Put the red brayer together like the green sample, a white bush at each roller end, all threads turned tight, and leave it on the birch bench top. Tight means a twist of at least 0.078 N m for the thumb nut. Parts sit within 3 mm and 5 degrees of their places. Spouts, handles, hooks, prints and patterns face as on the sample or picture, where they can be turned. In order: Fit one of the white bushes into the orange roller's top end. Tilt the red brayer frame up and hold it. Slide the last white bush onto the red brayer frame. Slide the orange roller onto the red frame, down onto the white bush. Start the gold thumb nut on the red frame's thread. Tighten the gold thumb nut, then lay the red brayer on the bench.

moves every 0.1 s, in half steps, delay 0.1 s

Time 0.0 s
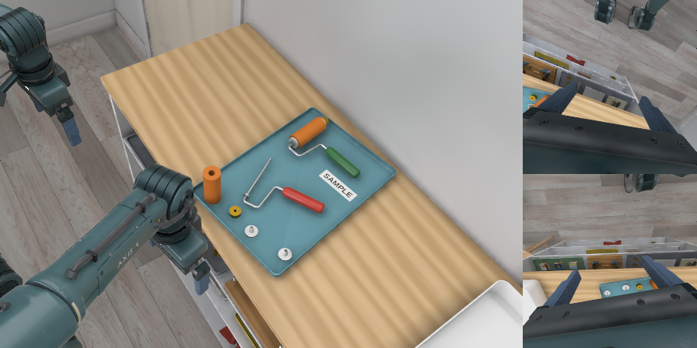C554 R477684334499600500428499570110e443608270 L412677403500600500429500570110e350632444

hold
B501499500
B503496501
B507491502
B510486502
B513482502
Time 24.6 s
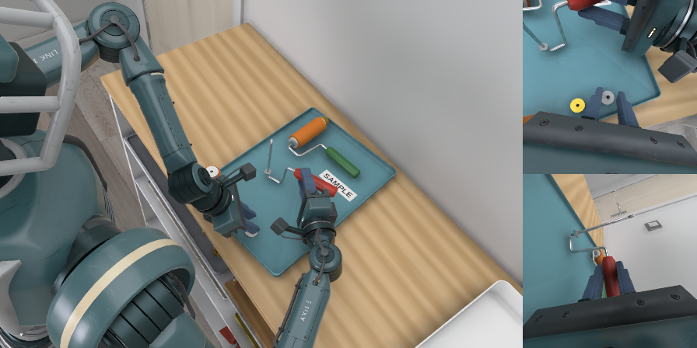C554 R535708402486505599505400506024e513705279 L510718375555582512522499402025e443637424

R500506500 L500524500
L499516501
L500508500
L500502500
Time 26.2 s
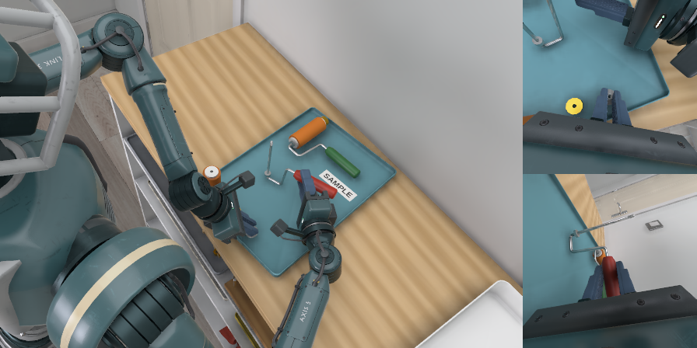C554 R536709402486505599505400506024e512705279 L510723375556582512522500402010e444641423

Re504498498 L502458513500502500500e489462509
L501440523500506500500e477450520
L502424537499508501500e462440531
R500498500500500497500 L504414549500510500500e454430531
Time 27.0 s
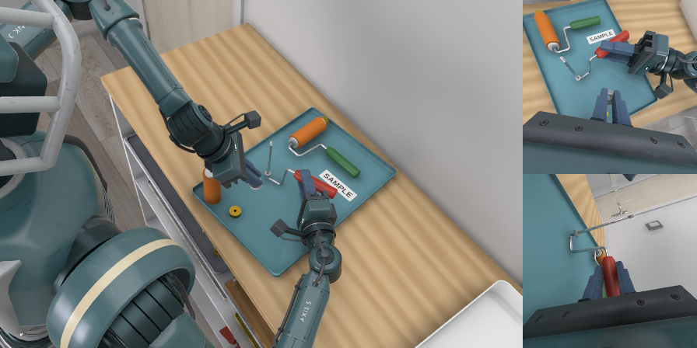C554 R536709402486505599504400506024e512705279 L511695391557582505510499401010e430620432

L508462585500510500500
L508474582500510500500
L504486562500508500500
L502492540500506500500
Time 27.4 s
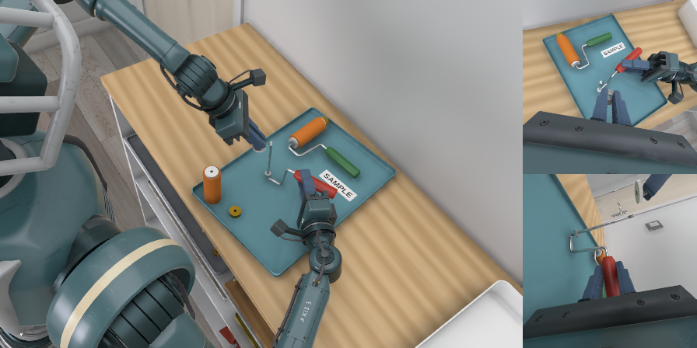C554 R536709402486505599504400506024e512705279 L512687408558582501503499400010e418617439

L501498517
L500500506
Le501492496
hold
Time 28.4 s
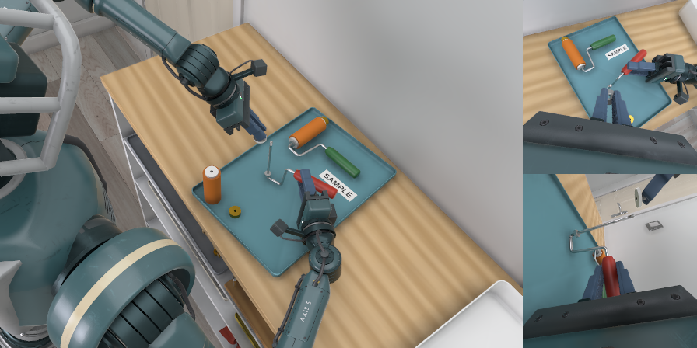C554 R536709402486505599504400506024e513705279 L513687411558582500501499400010e416617440

L527504500
L524508500
L516510500501500501500
L507510501
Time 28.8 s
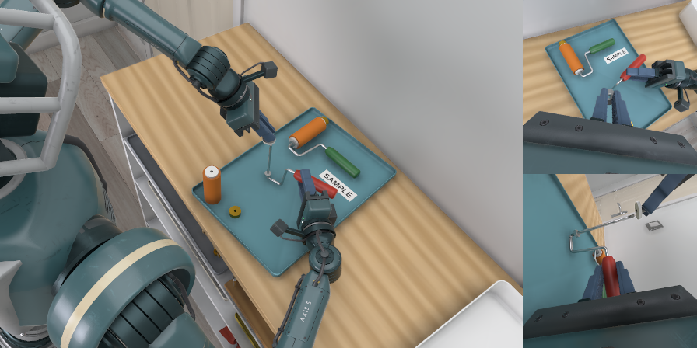C554 R536709402486505599504400506024e513705279 L518688411558582499501499400010e420619438

L503510500
L500508500
L500504500
L500502500
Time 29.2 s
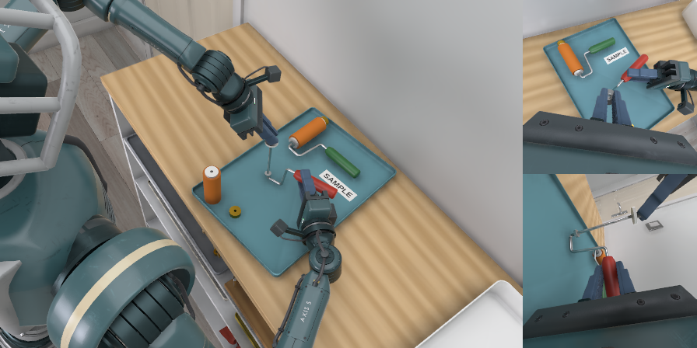C554 R536709402486505599504400506024e513705279 L519690411557582500501500400010e422620438

hold
hold
hold
L500508500
L500518500
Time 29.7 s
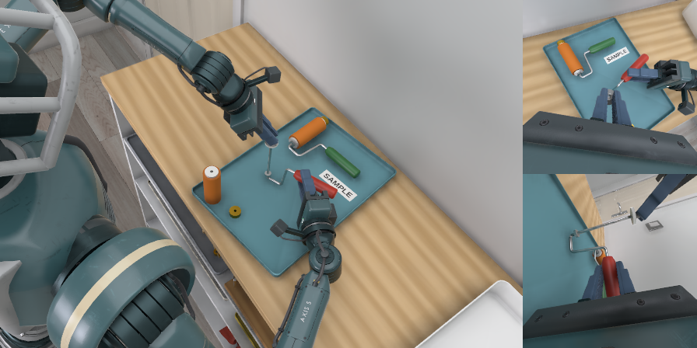C554 R536709402486505599504400506024e513705279 L519690411557582500501500400010e422620438

L500536500
L500552500
L500564500
L500568500
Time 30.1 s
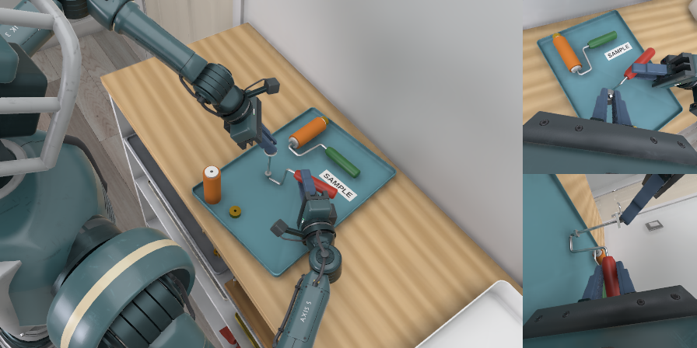C554 R536709402486505599505400506024e513705279 L519699411557582500501499400010e423624438

L500568500e514538499
L500564500e513534498
L500554500e510530498
L500542500e507524498
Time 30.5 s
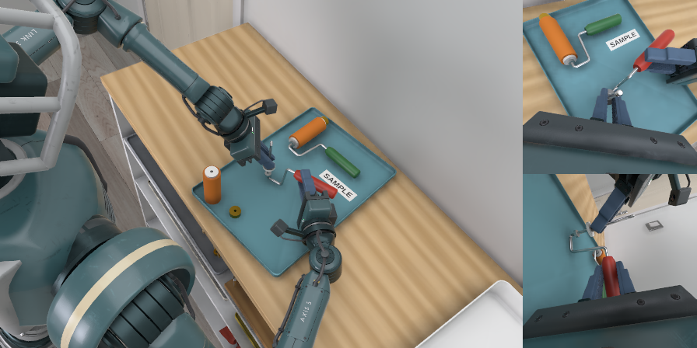C554 R536709402486505599504400506024e513705279 L519713411557582500501499400010e426632438

L500524500
L500512500
hold
hold
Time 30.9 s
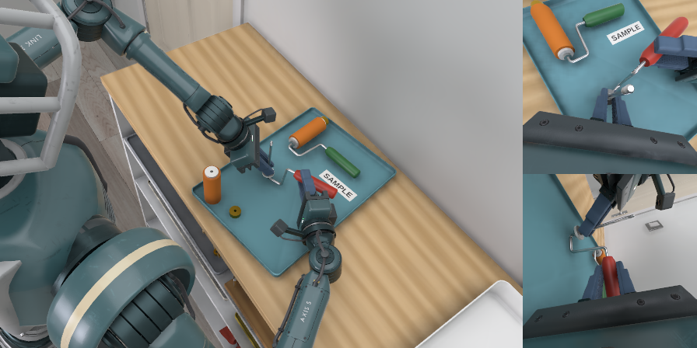C554 R536709402486505599504400506024e513705279 L519718411557582500501499400010e428636438

hold
L500500500499500499514
hold
hold
hold
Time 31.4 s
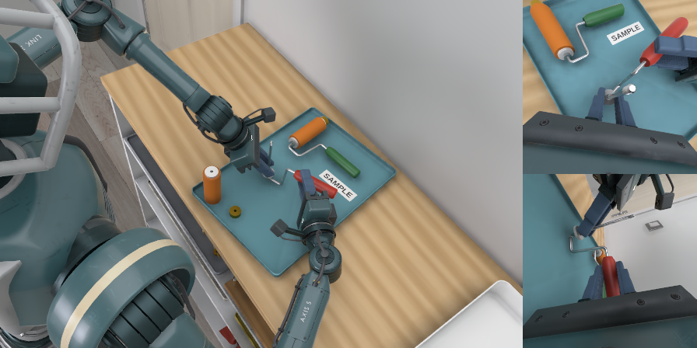C554 R536709402486505599504400506024e513705279 L519718411558582499501499400023e427637438

L497498500
L492494500
L482480500500502500532
L471464496
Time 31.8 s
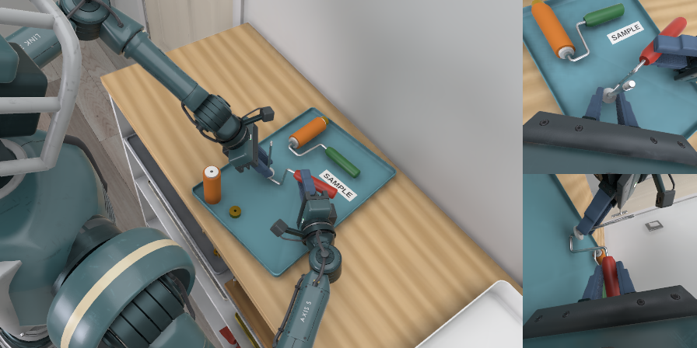C554 R536709402486505599505400506024e513705279 L518717411558582499501499400025e427636438

L465446491501506501500
L464430487501512501500e465444509
L461422481500518500500e458436508
L457422476500520500500
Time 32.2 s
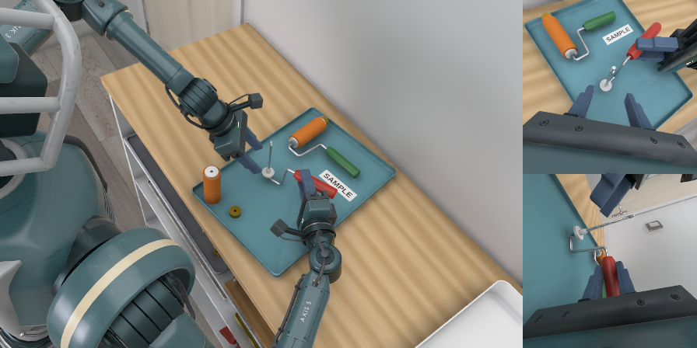C554 R536709402486505599504400506024e513705279 L510704409557582496494500400056e420628441

L449440468500520500500
L438466461499520501500
L434494457499520501500
L435516458500518500500e465498512
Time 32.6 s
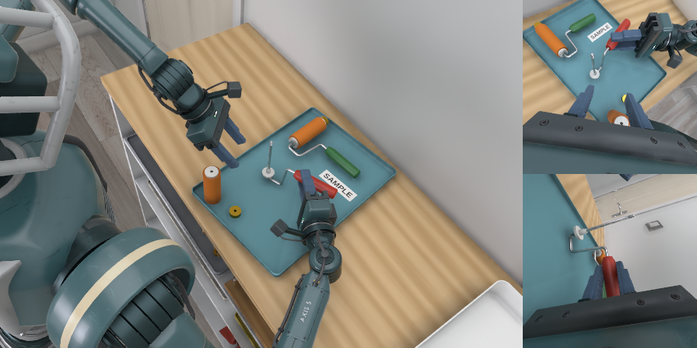C554 R536709402486505599504400506024e512705279 L498694402556582488480499402056e410618443

L449524468500514500500
L466522478499508499500
L481514488499504499500
L493506496499502501500
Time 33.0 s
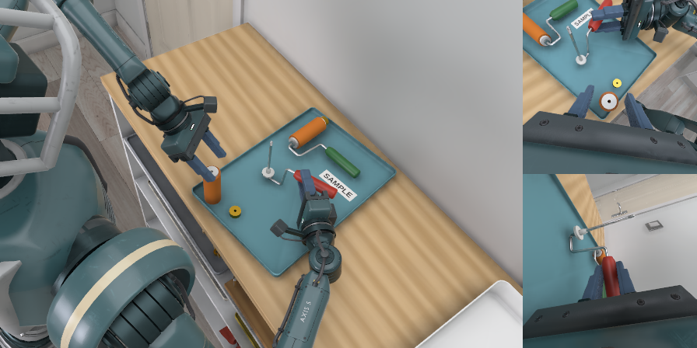C554 R536709402486505599505400506024e513705279 L489698396556581483471500404056e404620445

L499502499
hold
hold
hold
L500506500
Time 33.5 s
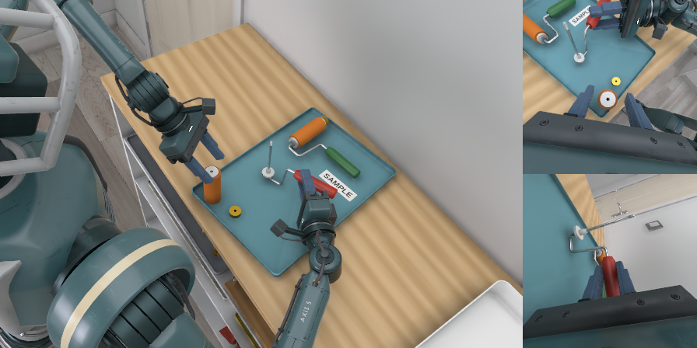C554 R536709402486505599504400506024e513705279 L488698396555582482470499405056e404620445

L500516500
L501530501
L501540501
L500542500e509530505
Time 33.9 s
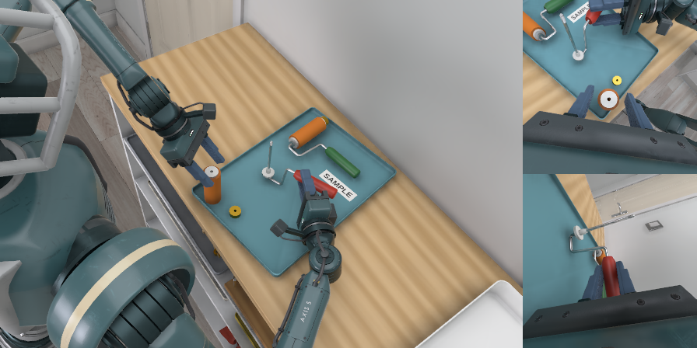C554 R536709402486505599504400506024e513705279 L488703396555582482470499405056e405623446

L500536500e507526504
L500524500e506518502
L500512500
hold
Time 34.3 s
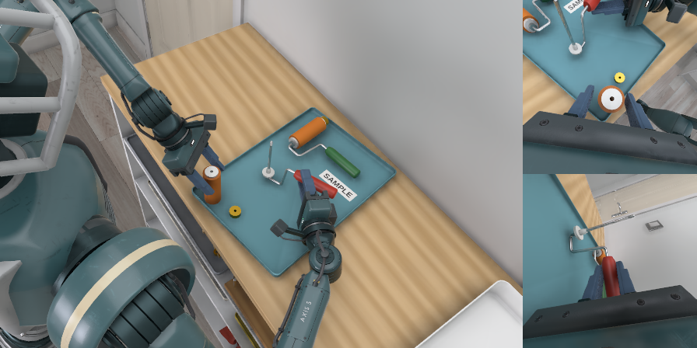C554 R536709402486506599504400506024e513705279 L488709396555582482470499404056e407629447

hold
L500500500501500499476
hold
L500500500500500500500
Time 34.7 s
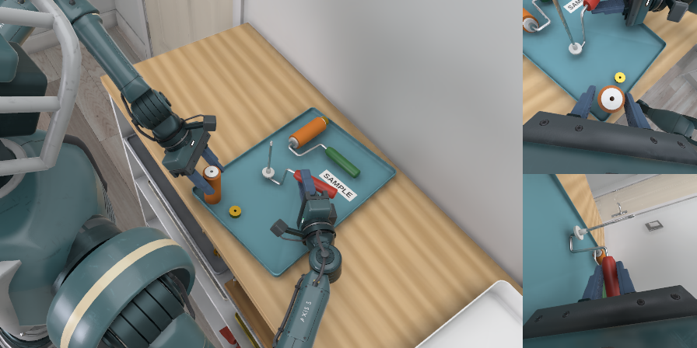C554 R536709402486505599504400506024e512705279 L488710396555581483470500404046e407630447

hold
hold
hold
L500498500500500500492
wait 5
L500492500
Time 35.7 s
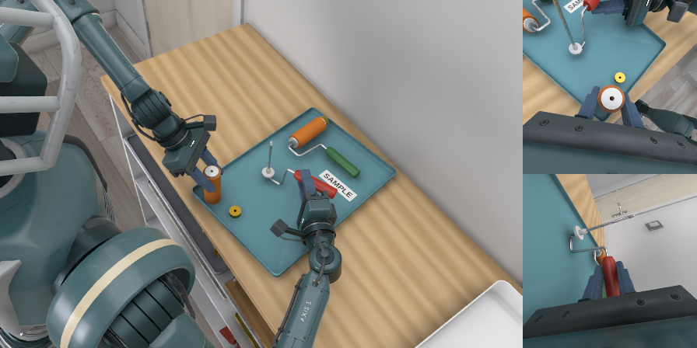C554 R536709402486505599504400506024e512705279 L488710396555582482470499404037e407629447

L503480503
L512460511
L522442520500498500500e499444486
L537428530
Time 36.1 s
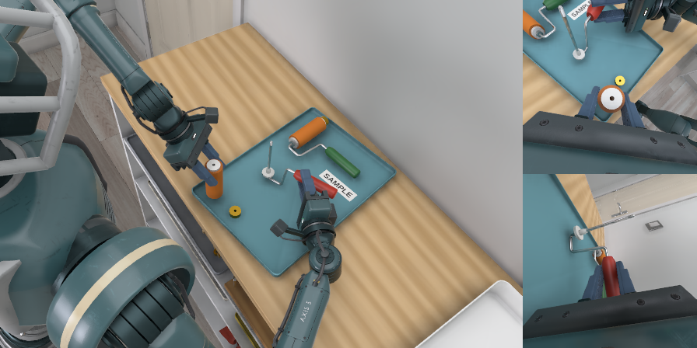C554 R536709402486505599504400506024e512705279 L490704397555582482471499404037e406626446

L548422540500498500500
L554418545500496500500
L554420545500496500500
L552424541500496500500
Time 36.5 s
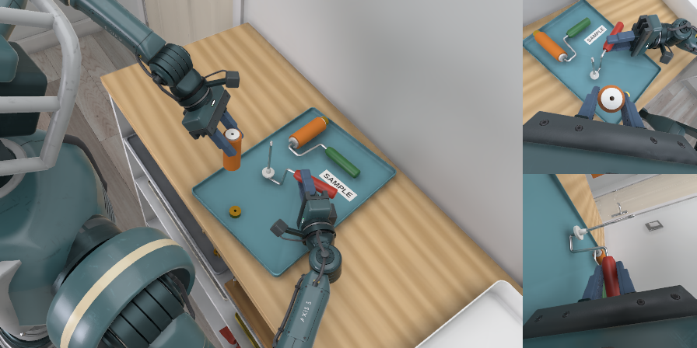C554 R536709402486505599504400506024e512705279 L500687406556582484473500404037e406615443

L546432538
L534450528
L519470517500498497500
L509488508
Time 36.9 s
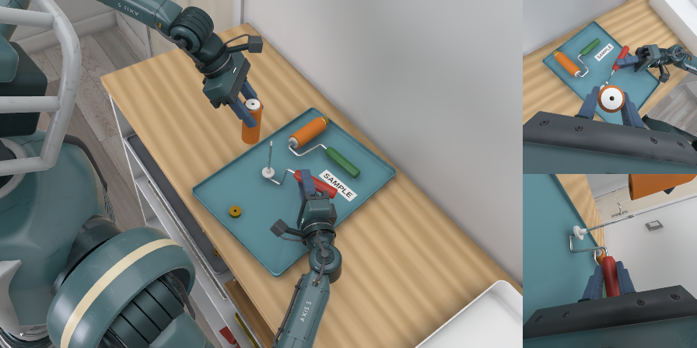C554 R536709402486505599505400506024e512705279 L509674413556582485474499403037e408614442

hold
L500500500
hold
L500500500
L507500498
L514500496
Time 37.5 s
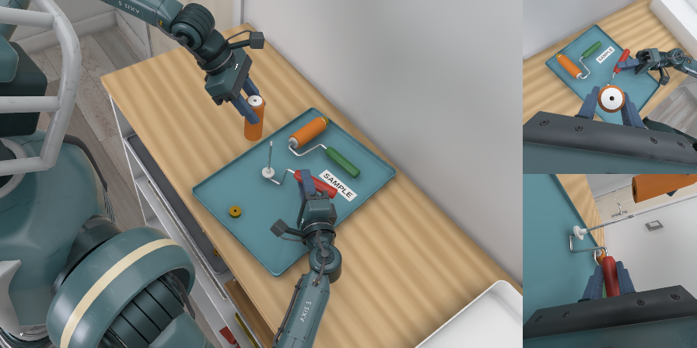C554 R536709402486505599504400506024e512705279 L510673413557581485475500403037e408614442

L526502491501500501500
L536504489
L539508489
L534512492
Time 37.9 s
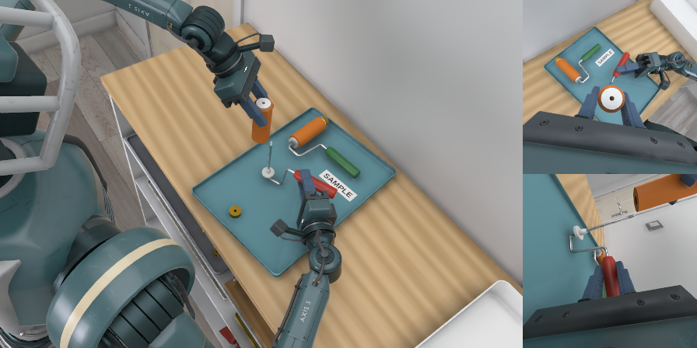C554 R536709402486505599505400506024e512705279 L515674412556582485475500403037e413615440

L520526496
L507540498
L503556500
L500566500
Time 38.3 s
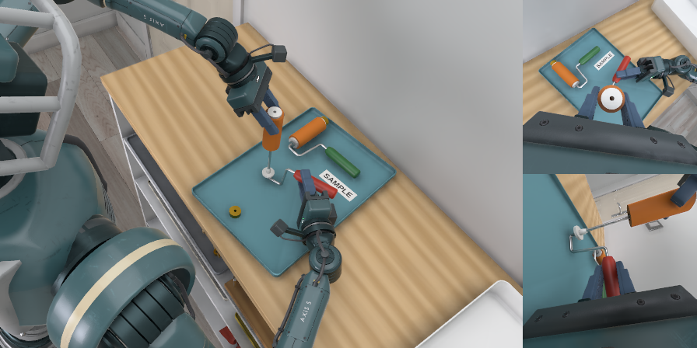C554 R536709402486505599505400506024e512705279 L520679411556581486475500403037e419618439

L500566500
L497558500e513518498
L499542501
L500528500
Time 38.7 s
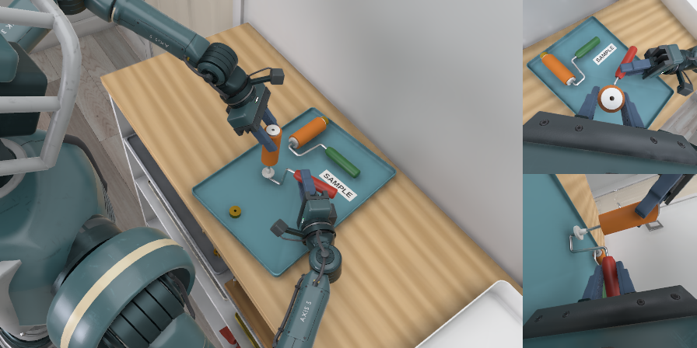C554 R536709402486505599505400506024e513705279 L520693411556581485475500403037e421623439

L500524500
L500526500
L500526500
L500526500
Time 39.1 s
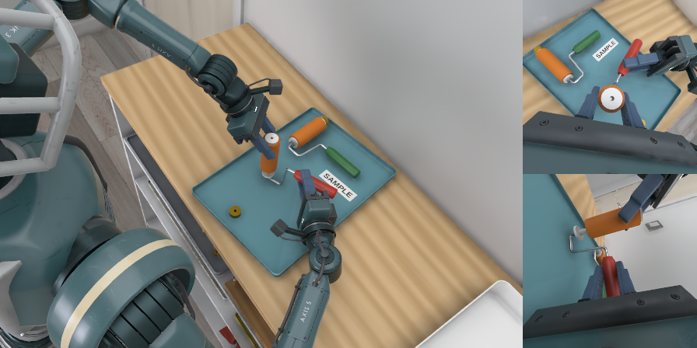C554 R536709402486505599504400506024e513705279 L520699411556581486475500403037e423626439

L500518500
L499512501
hold
L500502500
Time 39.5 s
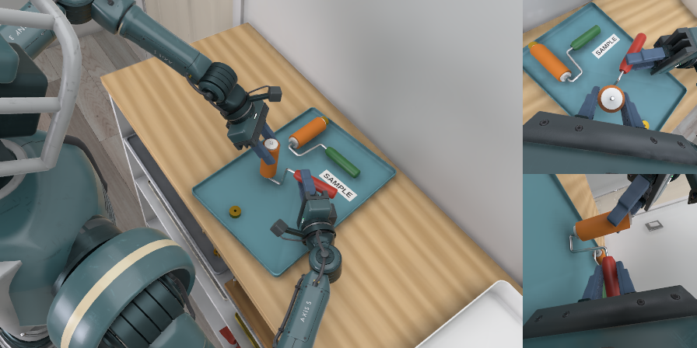C554 R536709402486505599505400506024e513705279 L520703411556581486475500403037e423628439

hold
hold
L500500500500500500515
hold
hold
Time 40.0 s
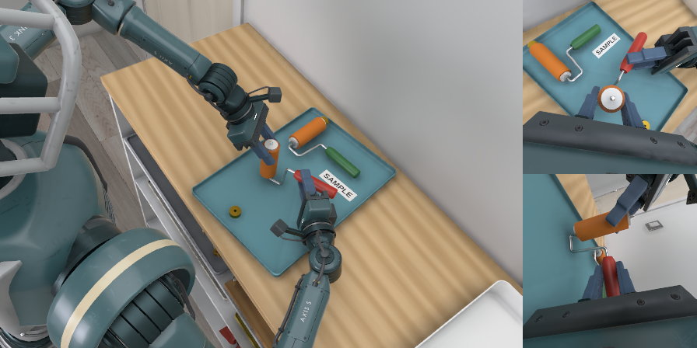C554 R536709402486505599505400506024e513705279 L520703411556581486475500403039e424628439

hold
L500498500
L497492500
L494482500
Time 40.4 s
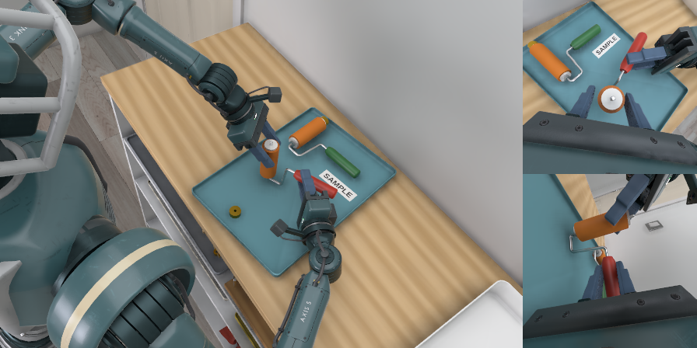C554 R536709402486505599504400506024e513705279 L520703411556581486475500403052e424628439

L487470502499498501500
L482462502497496503488
L470468498494484510500
L457486494488470516500
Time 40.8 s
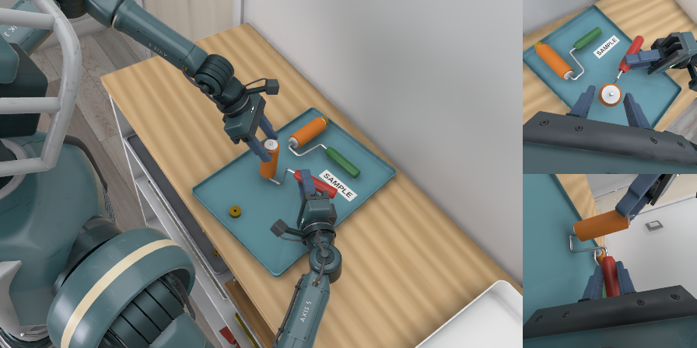C554 R536709402486505599504400506024e513705279 L518697411556582486476499403051e421624440

L444512488482456524500
L434534484476444533500e503468487
L432544477477438535500
L439544472478434534500
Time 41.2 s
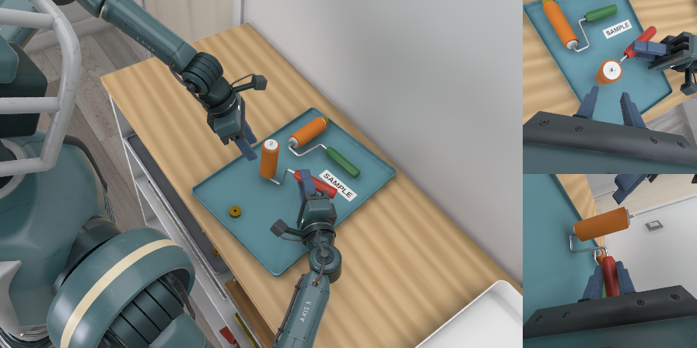C554 R536709402486506599504400506024e513705279 L506699409544589490508485401040e419617438

L457544464481430534500
L475544456486428533500
L495544445492428533500e576502442
L508544440495428530500e582512431
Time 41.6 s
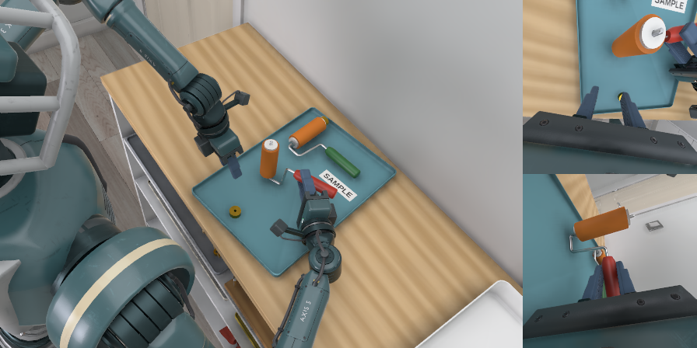C554 R535709402486505599504400506024e512705279 L496709401525597495558481421040e427614432

L514538443497434527500e573522436
L514534448497442524500e557542457
L510524461498456517500e536550481
L506516476501472511500e518542495
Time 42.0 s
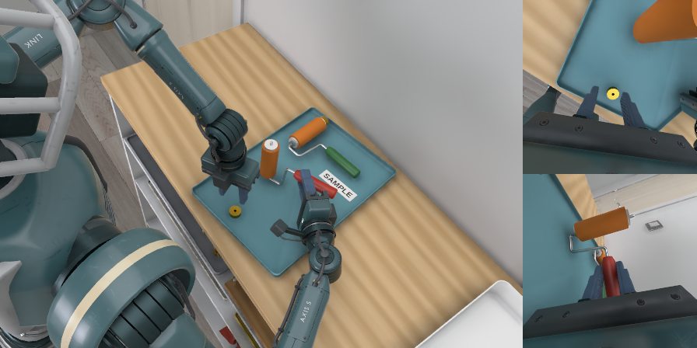C554 R536709402486505599504400506024e513705279 L499717389505600499591495459040e442619420

Le506520500
L500502497
hold
L500500500500500500500
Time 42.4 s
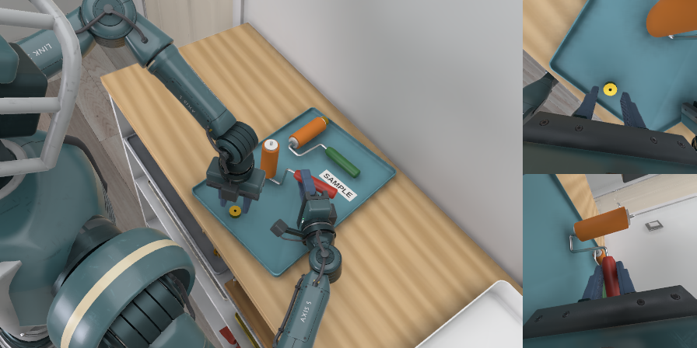C554 R536709402486505599504400506024e513705279 L499719386500600500595500470040e444625419

hold
L500508500
L500516500
L500524500e500526508
L500528500e499538513
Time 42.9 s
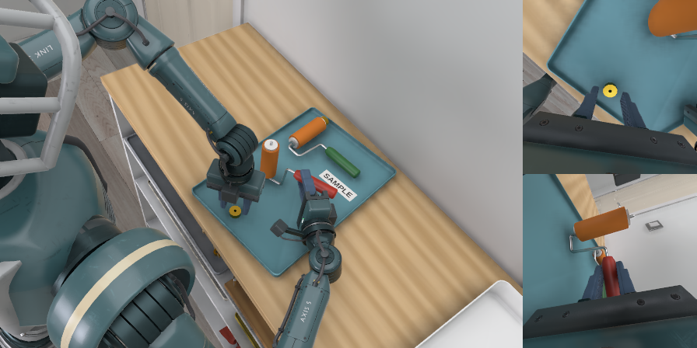C554 R536709402486505599504400506024e513705279 L499721386500600500596500470040e445626419

L500524500
L501514501
hold
hold
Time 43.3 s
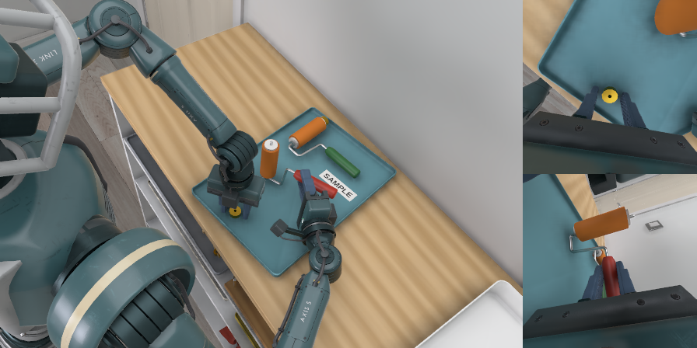C554 R536709402486505599505400506024e513705279 L499726386500600500596500470040e445632420

L500500500499500499480
hold
hold
hold
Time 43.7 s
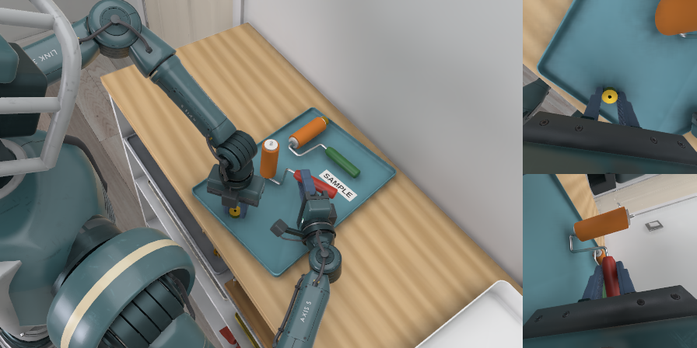C554 R536709402486505599504400506024e513705279 L499726386500600499596499470026e445632420

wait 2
L500492500500498500490
L500480500500496500500
L503456503500486500500
L506436508501474501500
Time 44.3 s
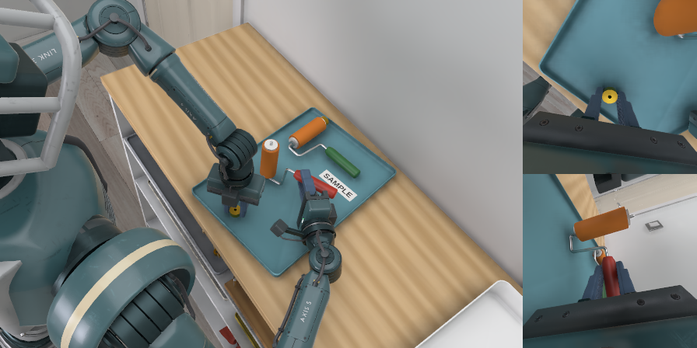C554 R536709402486505599505400506024e513705279 L500724386500600499596499472026e444630421

L512416513500458500500
L515404516500444500500
L517398517500436500500
L518400519500434500500
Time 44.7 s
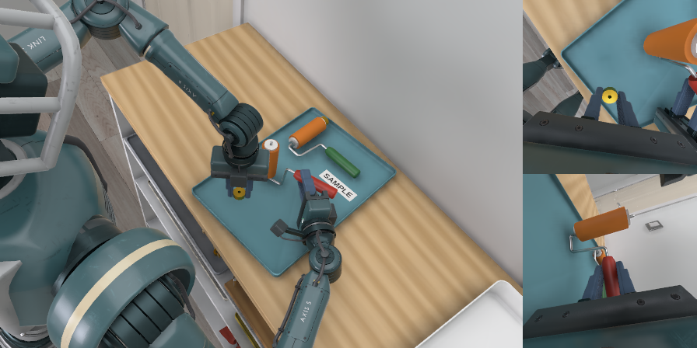C554 R536709402486505599505400506024e513705279 L502707389501600499600499501026e441620421

L523408526500434500500
L530420532500434500500
L542450546500434500500
L553480555500436500500
